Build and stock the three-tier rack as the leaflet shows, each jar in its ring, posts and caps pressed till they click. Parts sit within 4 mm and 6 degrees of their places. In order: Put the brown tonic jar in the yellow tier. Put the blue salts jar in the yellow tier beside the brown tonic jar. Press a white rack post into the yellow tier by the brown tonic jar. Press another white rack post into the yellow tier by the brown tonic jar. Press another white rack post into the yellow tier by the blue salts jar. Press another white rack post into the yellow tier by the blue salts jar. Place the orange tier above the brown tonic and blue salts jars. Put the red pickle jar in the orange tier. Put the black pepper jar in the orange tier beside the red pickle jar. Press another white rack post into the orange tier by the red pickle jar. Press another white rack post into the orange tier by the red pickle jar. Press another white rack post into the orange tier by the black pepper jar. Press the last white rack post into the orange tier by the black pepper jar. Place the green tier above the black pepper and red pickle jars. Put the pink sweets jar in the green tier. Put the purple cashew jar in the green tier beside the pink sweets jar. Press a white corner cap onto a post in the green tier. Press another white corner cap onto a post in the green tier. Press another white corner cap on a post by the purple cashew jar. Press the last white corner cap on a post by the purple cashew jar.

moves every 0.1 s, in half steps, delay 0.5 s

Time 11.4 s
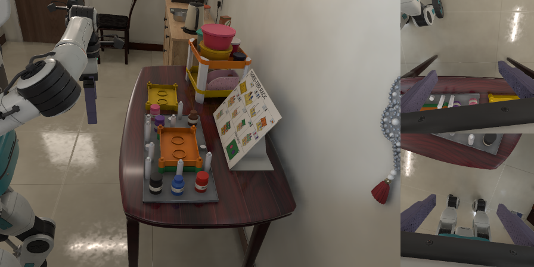C535 R434633453500600500526500403128e439575378 L397640549500600500474500597128e323581550

hold
R504500488502504499500
R512500470502510499500
R519500453503514497500
R522500445503516497500
R524500438505518496500
R526500433505520496500
R530500425505522496500e491502418
R532498418502524495500
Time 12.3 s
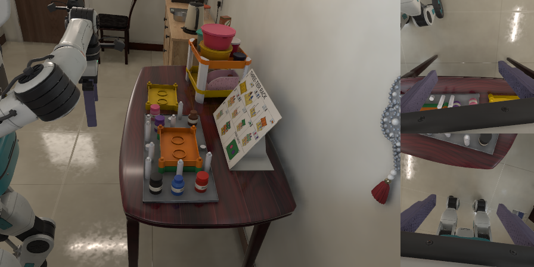C535 R436633447502600502519501402128e440575371 L397640549500600500474500597128e322581550

R532498414504526494500
R535500410504526494500
R538500407504528494500
R540500405502528493500e466520414
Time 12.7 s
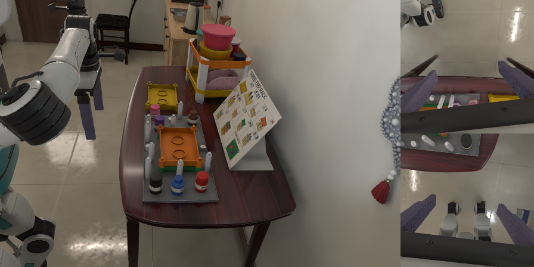C535 R442633432505600506504505400128e440576354 L397640549500600500474500597128e322581550

R540500400501530491500e461522416
R539498398503530490500e458530420
R541500398503530490500e455534425
R541500398501530491500
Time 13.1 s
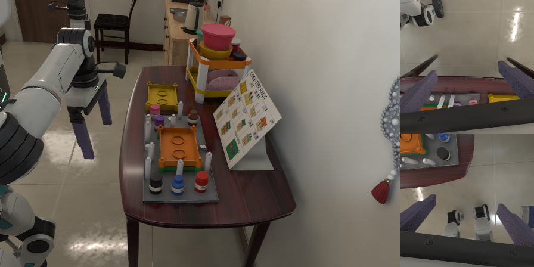C535 R450633412511599508484510402128e435580333 L397640549500600500474500597128e322581550

R541500396501530491500
R541498396501530491500
R541498396498530490500
R541498398498530490500
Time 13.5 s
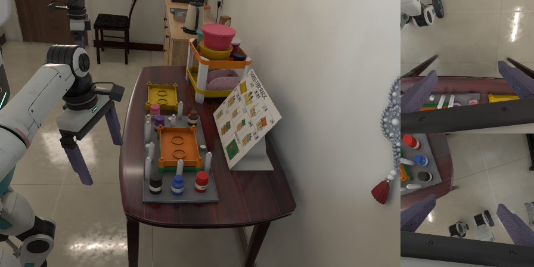C535 R458633390520598507463514408128e425587315 L397640549500600500474500597128e322581550

R541498402498530490500
R539498403497528491500
R536500406497526492500
R533500411497526492500
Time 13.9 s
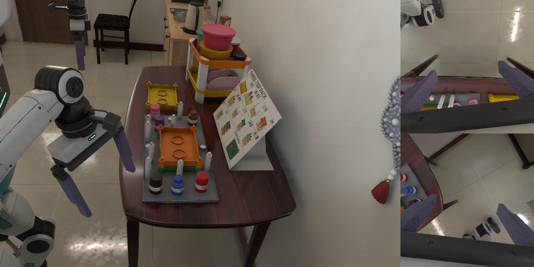C535 R467633367527596503444519419128e415596303 L397640549500600500474500597128e322581550

R533498415497526491500
R531498421497524491500
R529498428497520492500
R526498433498520494500
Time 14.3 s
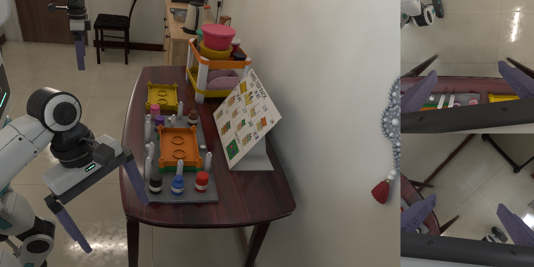C535 R475633345533594496430522432128e408603297 L397640549500600500474500597128e322581550

R523500440496518495500
R517500449496514495500
R513498465499510496500
R505498485
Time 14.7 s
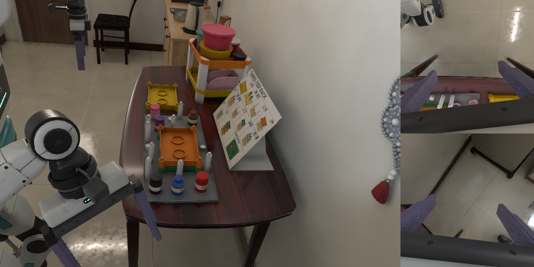C535 R481632327537592489420526445128e404607295 L397640549500600500474500597128e322581550

hold
hold
hold
L503500501
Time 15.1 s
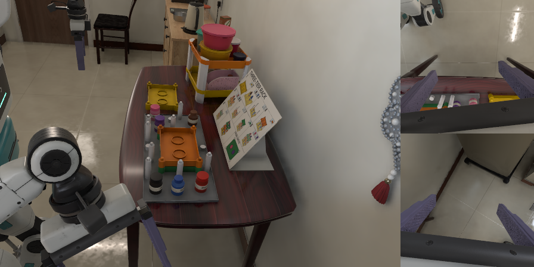C535 R485632316538591483415527454128e403608295 L397640549500600500474500597128e322581550

L507504502501498497500
L513506501502498493500
L520510503500496489500
L527512505501494487500e494508502
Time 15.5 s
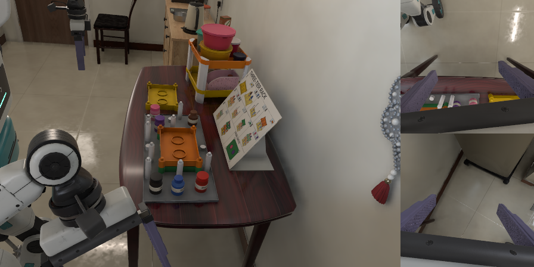C535 R485632316538591483415527455128e403608295 L397640549500600500474500597128e323581550

L534514507503494484500e494508502
L543512506503494480500e493512505
L549514505502492476500e494518507
R500502500 L557512505500492472500e494520507
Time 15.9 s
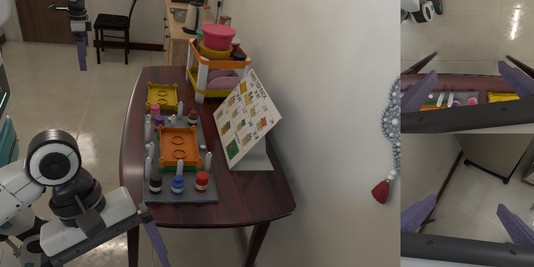C535 R485632316538591483415527455128e403608295 L400641550505600501472501596128e322583550

L563510503502492470500e494522507
L570506498500492466500e492524507
L574500494499494462500e492526507
L580492492497496458500e495530508
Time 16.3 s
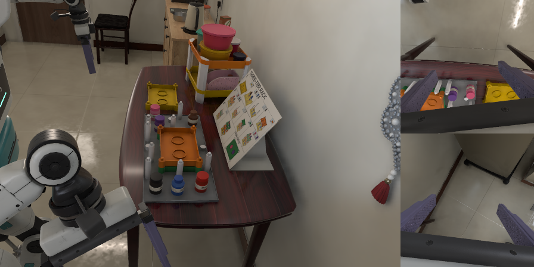C535 R485632316539591483415527455128e403608295 L409644551519598503467504595128e321585551

L584484486496498455500
L587474481495500453500
L589458476496502448500
L590442471498506443500e499538509
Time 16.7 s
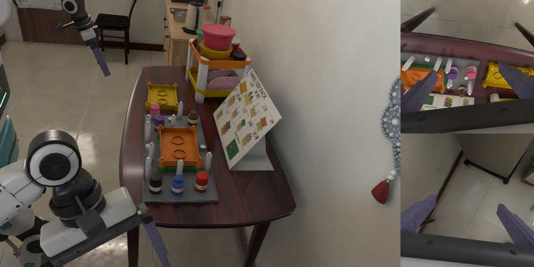C535 R485632316538591483415527455128e403608294 L424646551543590504464513592128e320590553

L588424468501512440500e506544511
L582406463506516436500e510546511
L570396464515518435500e517546511
L555394458522522439500e521540510
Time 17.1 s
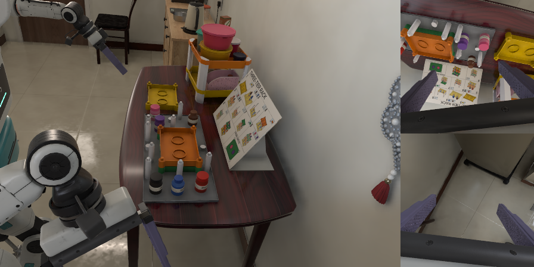C535 R485632316538591483415527455128e403608294 L443640546571570502471528592128e320598555

L542396453528524443500
L531404446534524447500
L522410437537524450500e538534510
Re498498501 L512422423540526451500e541526506
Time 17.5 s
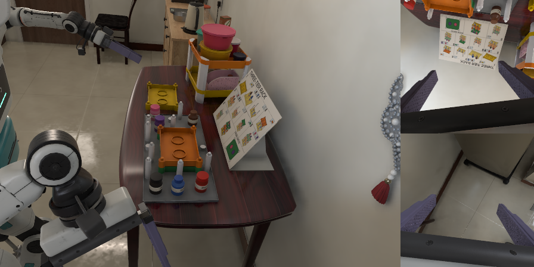C535 R485632316538591483415527455128e403608295 L460621539595530494496531595128e323608557

L505434409545530454500
L497450393549532459500
L487468383551532460500
L481488377555534463500
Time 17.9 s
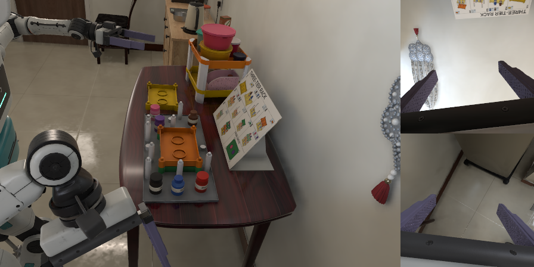C535 R485632316538591483415527455128e403608294 L467600526597494478522503598128e330616559

L476510377558536466500
L473530380559536470500
L470552390563534475500
L470570402566532478500
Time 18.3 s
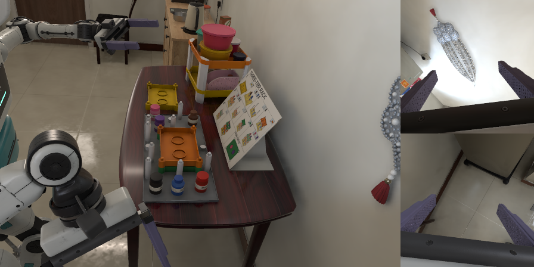C535 R485632316538591483415527455128e403608294 L466589503584476450538460583128e340619560

L475586420567532480500
L480598439568530483500
L486602461570524487500
L492602484570520487500
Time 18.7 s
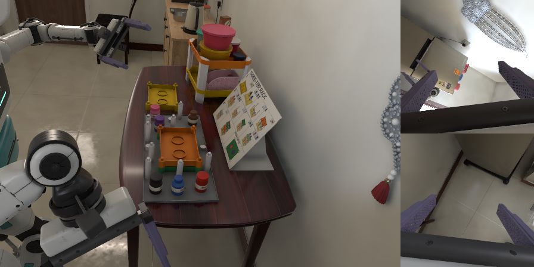C535 R485632316538591483415527455128e403608294 L460595477561489422541420544128e352618560

L498600507569518490500
L506594528569514492500e533460486
L512584545567510492500e527456486
L517570558565508491500e524458485
